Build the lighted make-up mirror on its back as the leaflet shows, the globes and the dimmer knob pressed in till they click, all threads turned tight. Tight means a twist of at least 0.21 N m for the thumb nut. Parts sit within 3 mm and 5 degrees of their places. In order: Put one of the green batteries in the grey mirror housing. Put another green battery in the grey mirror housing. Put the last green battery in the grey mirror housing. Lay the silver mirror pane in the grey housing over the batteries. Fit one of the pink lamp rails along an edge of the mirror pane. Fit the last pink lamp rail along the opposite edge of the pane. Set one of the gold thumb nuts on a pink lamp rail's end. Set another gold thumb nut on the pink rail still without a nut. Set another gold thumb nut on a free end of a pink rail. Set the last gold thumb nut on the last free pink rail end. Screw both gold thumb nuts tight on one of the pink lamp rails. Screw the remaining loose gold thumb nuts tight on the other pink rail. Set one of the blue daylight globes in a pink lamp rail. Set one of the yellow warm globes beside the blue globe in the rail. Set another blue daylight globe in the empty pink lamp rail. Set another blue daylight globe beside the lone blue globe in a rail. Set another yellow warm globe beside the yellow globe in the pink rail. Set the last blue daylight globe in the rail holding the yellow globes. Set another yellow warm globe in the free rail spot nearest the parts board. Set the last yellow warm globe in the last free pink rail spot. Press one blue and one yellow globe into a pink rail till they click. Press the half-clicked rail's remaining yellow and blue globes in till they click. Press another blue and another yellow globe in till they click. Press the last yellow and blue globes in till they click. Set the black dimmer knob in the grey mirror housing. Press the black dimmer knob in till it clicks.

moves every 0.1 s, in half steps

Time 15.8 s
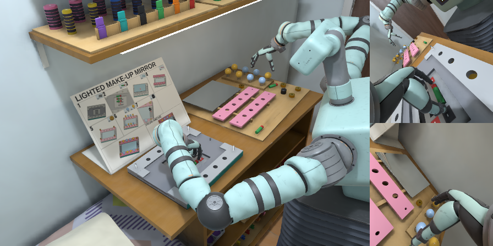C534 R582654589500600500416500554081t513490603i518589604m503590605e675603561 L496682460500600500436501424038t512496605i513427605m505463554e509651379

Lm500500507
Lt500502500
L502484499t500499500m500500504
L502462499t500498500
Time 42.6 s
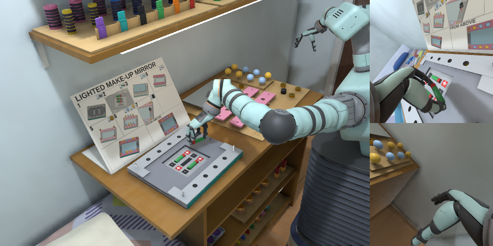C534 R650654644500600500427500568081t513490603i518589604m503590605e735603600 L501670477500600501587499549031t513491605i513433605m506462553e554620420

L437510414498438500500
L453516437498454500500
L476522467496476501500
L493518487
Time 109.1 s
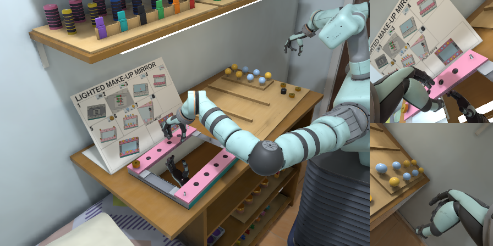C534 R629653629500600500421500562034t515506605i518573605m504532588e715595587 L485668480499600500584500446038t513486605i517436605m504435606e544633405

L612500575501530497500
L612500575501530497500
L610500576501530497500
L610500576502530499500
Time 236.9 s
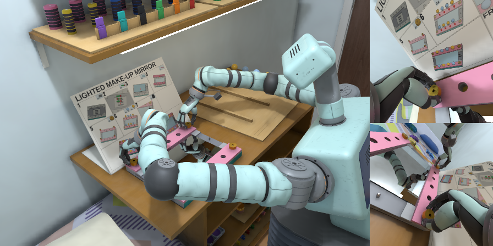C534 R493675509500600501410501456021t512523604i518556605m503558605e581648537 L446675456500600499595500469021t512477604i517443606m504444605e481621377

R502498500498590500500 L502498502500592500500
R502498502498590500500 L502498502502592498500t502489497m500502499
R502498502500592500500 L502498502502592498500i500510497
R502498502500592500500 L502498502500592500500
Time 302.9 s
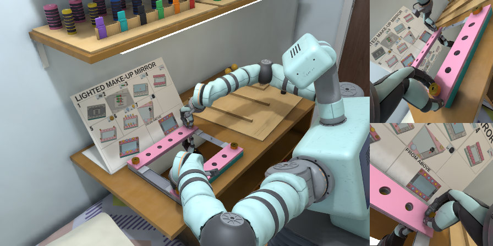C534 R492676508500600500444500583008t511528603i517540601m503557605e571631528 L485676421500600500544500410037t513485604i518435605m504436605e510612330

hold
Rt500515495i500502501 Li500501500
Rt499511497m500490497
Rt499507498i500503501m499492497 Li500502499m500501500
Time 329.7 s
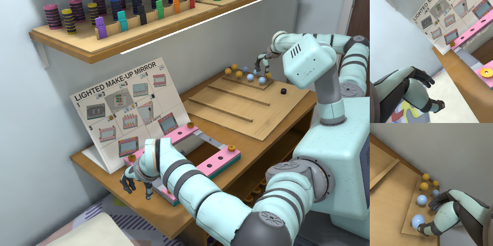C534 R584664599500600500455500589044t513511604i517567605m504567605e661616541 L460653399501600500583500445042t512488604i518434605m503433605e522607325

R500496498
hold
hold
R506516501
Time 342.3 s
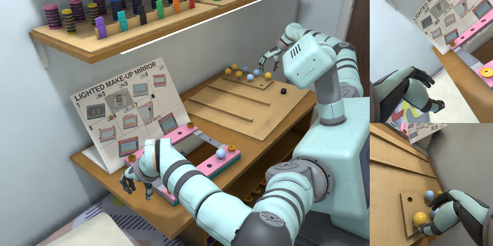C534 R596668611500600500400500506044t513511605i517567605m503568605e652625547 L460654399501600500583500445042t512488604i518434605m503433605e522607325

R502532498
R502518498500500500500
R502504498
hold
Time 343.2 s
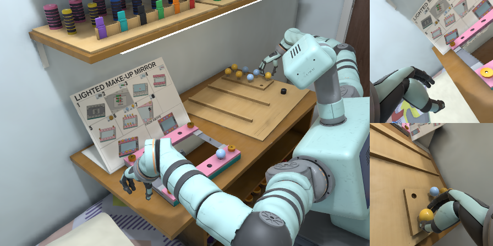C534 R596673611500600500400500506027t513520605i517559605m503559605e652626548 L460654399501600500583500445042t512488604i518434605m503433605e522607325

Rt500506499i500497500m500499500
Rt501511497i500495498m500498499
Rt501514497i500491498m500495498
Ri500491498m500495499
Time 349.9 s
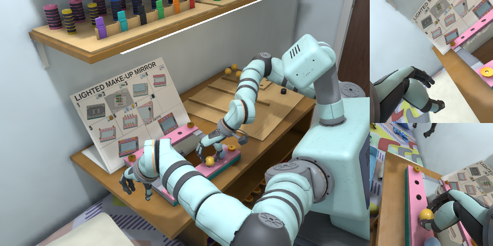C534 R510672451500600500400500506026t513521604i518559605m503559605e565619518 L459654399501600500583500445042t512488604i518434605m503433605e522607325

Rt500498500i500502500m500503500
Rt500497500i500503500m500503500
Rt500491500i500508500m500508500
Ri500508500m500506500
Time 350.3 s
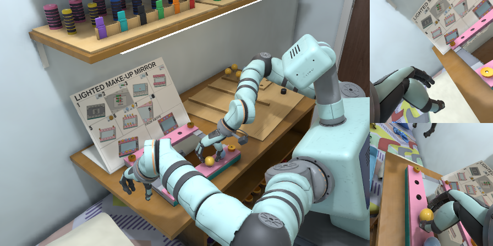C534 R511672451500600500400500506036t513516604i518564605m503565605e565619518 L459654399501600500583499445042t512488604i518434605m503433605e522607325

R502498500i500505500
hold
hold
hold
R502484502
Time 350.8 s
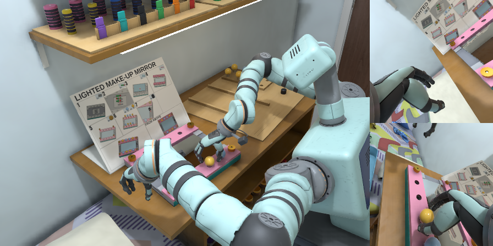C534 R510671451500600500400500506043t513512604i518567605m503567605e565619518 L459654399501600500583499445042t512488604i518434605m503433605e522607325

R504462501
R511452520
R522458552
R534470587
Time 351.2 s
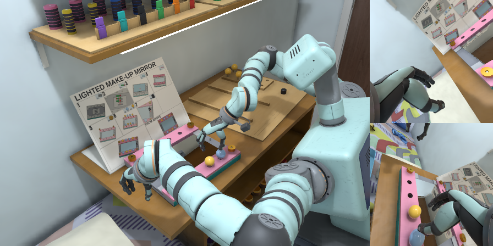C534 R514663459500600500400500506043t513512604i518567605m503567605e570614522 L459654398501600500583500445042t512488604i518434605m503433605e522607325

R541486610e575518587
R546494619
R548498620
R548498620
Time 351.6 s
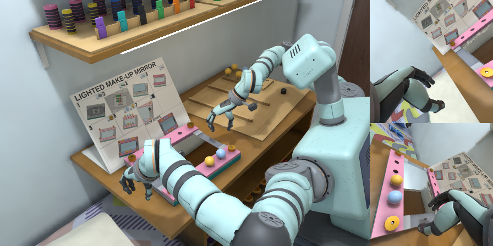C534 R524662485499600499400500505043t513512604i518567605m503567605e590618541 L459654399501600500583499445042t512488604i518434605m503433605e522607325

R547496618
R546498621
R546498621
R548498620
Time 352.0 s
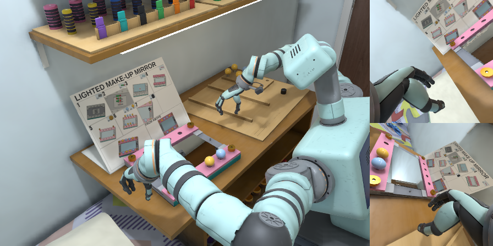C534 R534662511500600499400500505043t513512604i518567605m503567605e617622551 L459654399501600500583500445042t512488604i518434605m503433605e522607325

R546498621
R546496619
R546496619
R546496619
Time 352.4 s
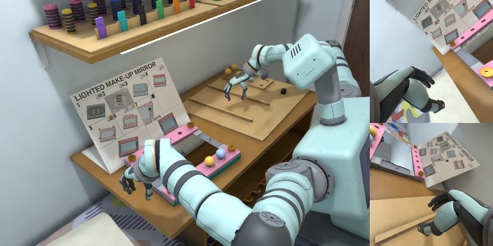C534 R545662538500600499400500506043t513512604i518567605m503567605e639623550 L460654399501600500583500445042t512488604i518434605m503433605e522607325

R546498619
R546498619
R546496619
R546496619
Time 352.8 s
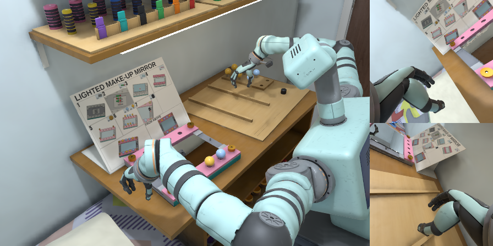C534 R554661561500600499400500506043t513512604i518567605m503567605e649622548 L460654399501600500583500445042t512488604i518434605m503433605e522607325

R546498619
R545498617
R545498617
R545498615e461514511
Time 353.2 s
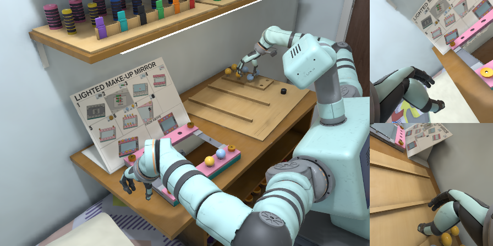C534 R566662591500600499400500506043t513512604i518567605m503567605e649624549 L460654399501600500583500445042t512488604i518434605m503433605e522607325

R542498612
R533502589
R521514555
R510512526
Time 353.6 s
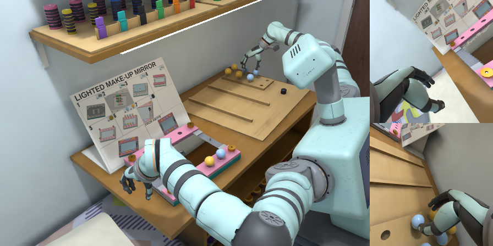C534 R573664608500600499400500506043t513512604i518567605m503567605e640628551 L460654399501600500583500445042t512488604i518434605m503433605e522607325

R504504507
R500500500502500500500
R500498498
hold
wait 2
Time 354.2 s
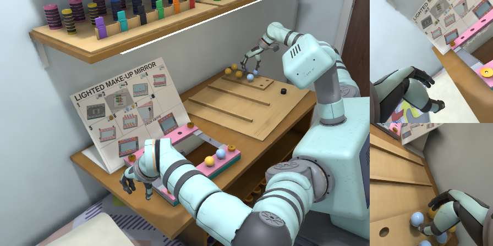C534 R573664609500600500400500506043t513512604i518567605m503567605e638629552 L460654399501600500583500445042t512488604i518434605m503433605e522607325

hold
R501496496
R501496494
hold
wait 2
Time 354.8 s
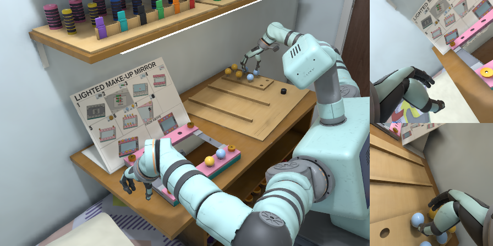C534 R573664609500600500400500506043t513512604i518567605m503567605e639629552 L460654399501600500584500445042t512488604i518434605m503433605e522607325

R500516498
R499534496
R501538496
R503534495
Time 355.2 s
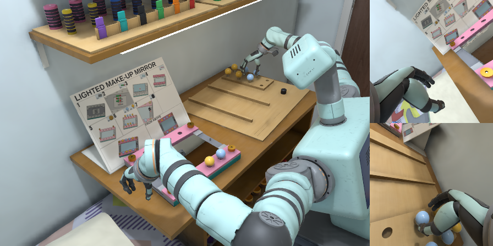C534 R573670608500600500400500506043t513512604i518567605m503567605e640631552 L460654399501600500583499445042t512488604i518434605m503433605e522607325

R502518498
R502502498
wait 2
Rt500503500i500497500m500497500
Rt500509500i500492500m500491500
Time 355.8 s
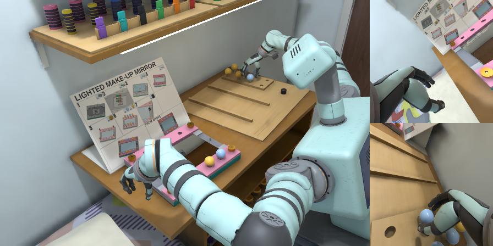C534 R573673608500600500400500506043t513512604i518567605m503567605e640632552 L460654399501600500583500445042t512488604i518434605m503433605e522607325

Rt500512500i500488500m500488500
Rt500504500i500498500m500499500
Ri500498500m500498500
Rt499500500i500498500m500498500
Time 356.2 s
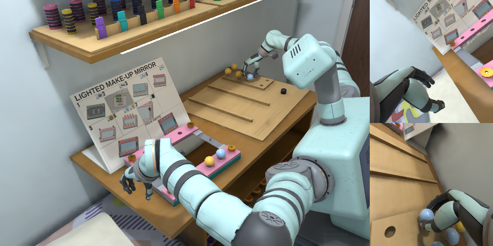C534 R573673608500600500400500506029t513519605i518560606m503561606e640632552 L460654399501600500583500445042t512488604i518434605m503433605e522607325

Rt500506499i499493499m501495499
Rt501512498i499491498m501494499
Rt501514496i499491497m500495498
R502494498t501513497i500492498m500495498
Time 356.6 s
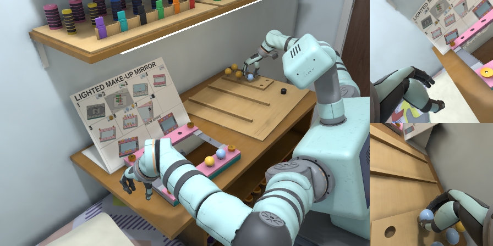C534 R573673608500600500400500506024t513520604i517556605m504557605e640632552 L460654399501600500583500445042t512488604i518434605m503433605e522607325

R502488498t501514497i500491498m500494498
R502470500t501513497
R499454496
R487436480
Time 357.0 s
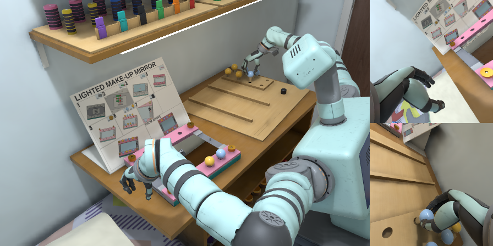C534 R573668608500600500400500506023t513521604i518555605m503557605e640630552 L460653399501600500584500445042t512488604i518434605m503433605e522607325

R472428459
R450450431
R430478407e503486497
R422492399e492488500
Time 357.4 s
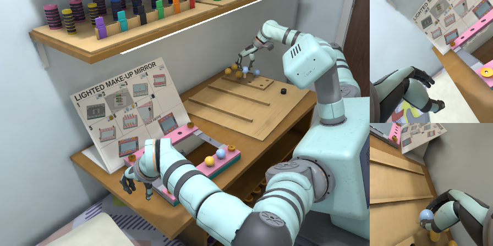C534 R561658595500600500400500506023t513521604i518555605m503557605e641625551 L460653399501600500584500445042t512488604i518434605m503433605e522607325

R419496397e478494503
R419498397
R421498397
R422496399
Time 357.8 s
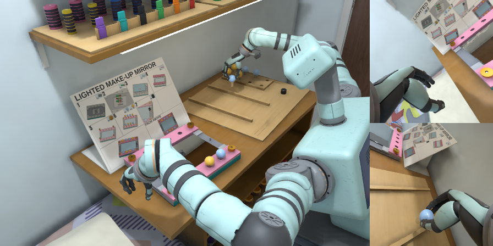C534 R543657572500600500400500506023t513521604i518555605m503557605e635624551 L460654399501600500584499445042t512488604i518434605m503433605e522607325

R422496399
R423494396
R423494396e425494495
R422496399
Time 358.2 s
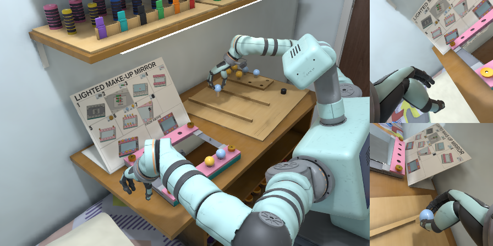C534 R524657550500600500400500506023t513521604i518555605m503557605e620624552 L460654399501600500584499445042t512488604i518434605m503433605e522607325

R422496399
R424496400
R424496400
R424496398
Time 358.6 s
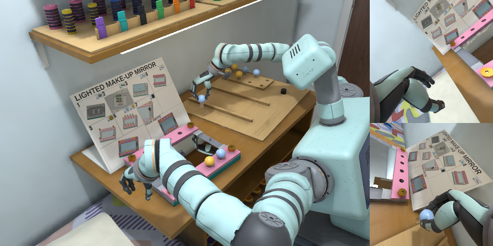C534 R505657528501600500400501506023t513521604i518555605m503557605e600622547 L459654399501600500584499445042t512488604i518434605m503433605e522607325

R424496400
R422496401
R422494401e408492429
R424496402e414496421
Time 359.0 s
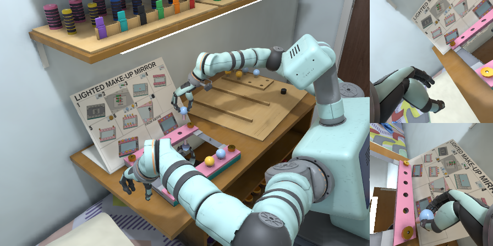C534 R489657509501600500400501506023t513521604i518555605m503557605e578620534 L459654399501600500584499445042t512488604i518434605m503433605e522607325

R430502409e424504419
R450516435
R473530463
R491532486
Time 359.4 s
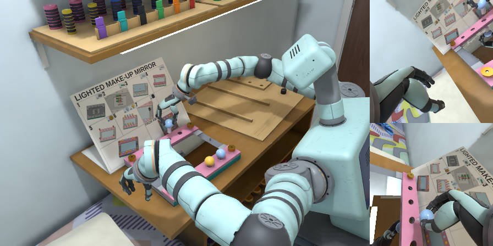C534 R475661491501600500400501506023t513521604i518555605m503557605e566622521 L459654398501600500584500445042t512488604i518434605m503433605e522607325

R500528498
R502516502
hold
hold
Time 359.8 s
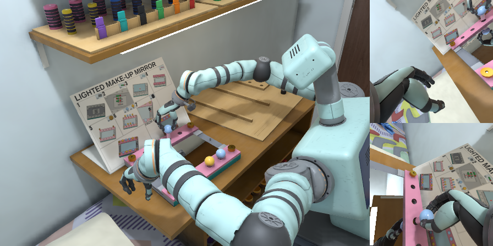C534 R474665491500600500400500506023t513521604i518555605m503557605e565624521 L459654399501600500583499445042t512488604i518434605m503433605e522607325

hold
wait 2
R504498501
R507496503
R507496503
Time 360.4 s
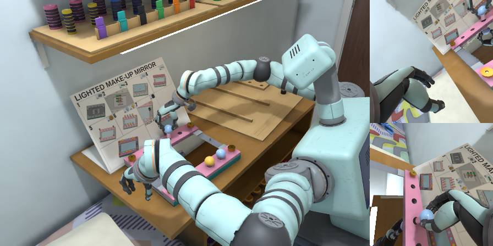C534 R474665491500600500400500506023t513521604i518555605m503557605e566624521 L459654399501600500583499445042t512488604i518434605m503433605e522607325

hold
hold
R502510500
R503522497
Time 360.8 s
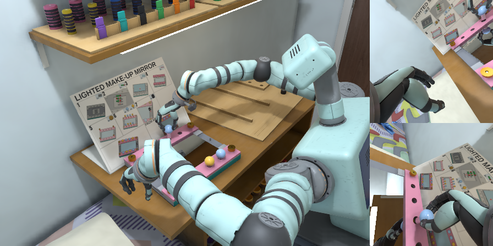C534 R474666491500600500400500506023t513521604i518555605m503557605e566625521 L459654399501600500584500445042t512488604i518434605m503433605e522607325

R503526497
R502522500
R502512500
R502502502
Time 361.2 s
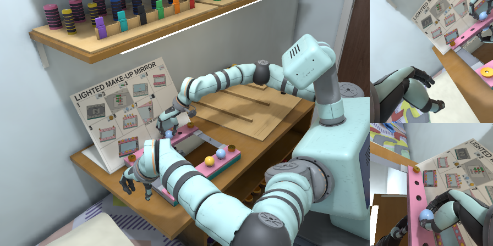C534 R474672491500600500400500506023t513521604i518555605m503557605e565628521 L459654399501600500583499445042t512488604i518434605m503433605e522607325

Rt500514497m500495499
hold
R504496499
hold
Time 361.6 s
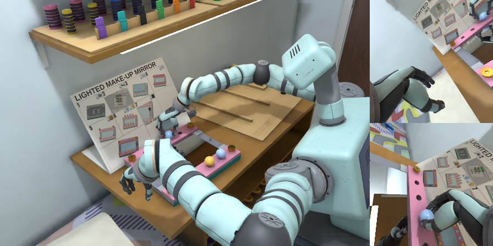C534 R474672491500600500400500506023t512521605i518555605m503557606e565628522 L459654399501600500584500445042t512488604i518434605m503433605e522607325

hold
Rt500510497i500494498m500496498
Rt500503499i500498499m500499499
Rt500499500i500501500m500501500
Rt500499500i500502500
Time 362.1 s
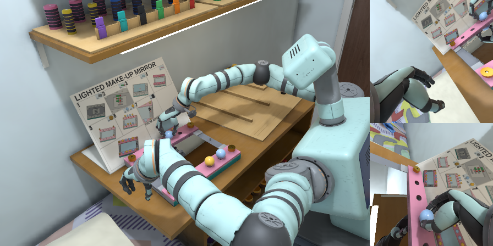C534 R474672491500600500400500506025t512520604i518556605m503558605e565628522 L459654399501600500583499445042t512488604i518434605m503433605e522607325

Rt500498500i500502500m500502500
Rt500498500i500502500m500503500
Rt500495500i500506500m500506500
Rt501492500i500510500m500509500
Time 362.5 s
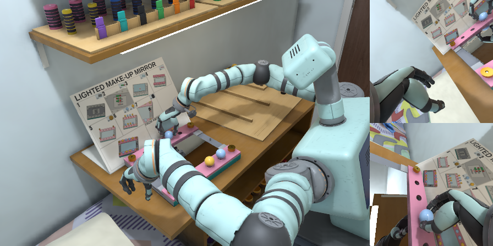C534 R474672491500600500400500506031t512517605i518559605m503561606e565628522 L459654399501600500583500445042t512488604i518434605m503433605e522607325

Rm501507500
Rt500496500
Rt500499500
hold
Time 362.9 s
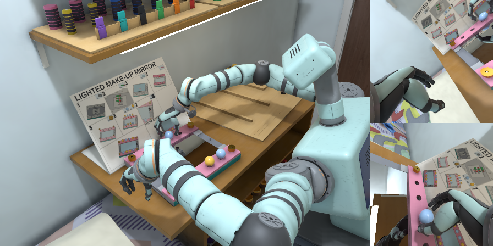C534 R474672491500600500400500506044t513511605i518568605m504568606e565628522 L459654399501600500583500445042t512488604i518434605m503433605e522607325

R502494502
R502474502
R507456505
R526456533502508500500
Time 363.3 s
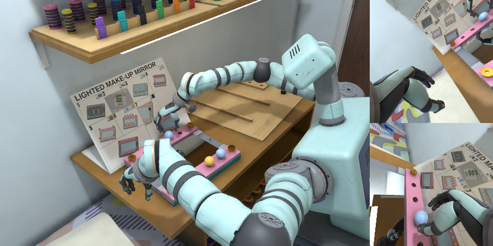C534 R475666492500600500400500506044t513511605i518568605m504568606e566626522 L459654399501600500583499445042t512488604i518434605m503433605e522607325

R546466565502516500500
R562480591500522500500e557478559
R569492605500526500500
R572496607500526498500
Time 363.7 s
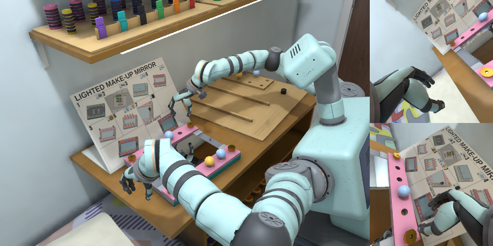C534 R489662512499600501403499524044t513511605i518568605m504568606e579621534 L460654399501600500583500445042t512488604i518434605m503433605e522607325

R571498607500526498500
R572498609500526500500
R572498609500526498500
R572496609500526498500
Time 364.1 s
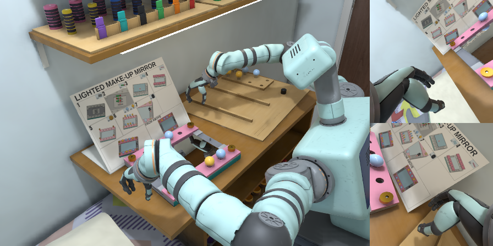C534 R505662536500600500410500543044t513511605i518568605m504568606e597620545 L459654399501600500583500445042t512488604i518434605m503433605e522607325

R572498609500528500500
R571498607500528500500
R571496607502526498500e561494515
R571496607502526498500
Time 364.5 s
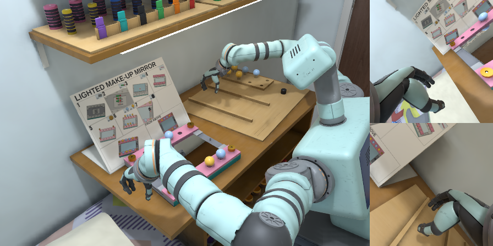C534 R521662560500600500420500560044t513511605i518568605m504568606e613619550 L460654399501600500583499445042t512488604i518434605m503433605e522607325

R571496607500526500500
R571496607500526500500
R571496605502526500500
R569496605502526500500
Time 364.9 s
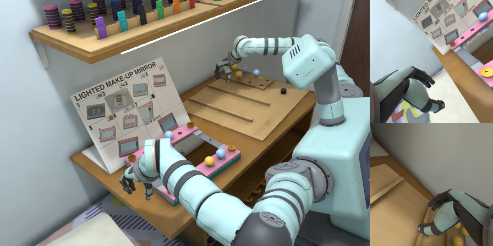C534 R535662580500600500432500573044t513511605i518568605m504568606e625620551 L460654399501600500584500445042t512488604i518434605m503433605e522607325

R569496605500526500500
R569498605500526500500
R571498607502528500500e508500500
R569496605502526500500
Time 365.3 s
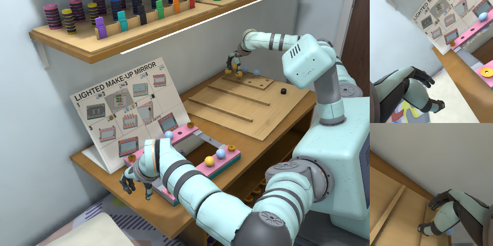C534 R553662607500600499451500587044t513511605i518568605m504568606e631621551 L460653399501600500583500445042t512488604i518434605m503433605e522607325

R569494603502526500500
R566498602502526500500
R561500595502524500500
R544504568502518500500
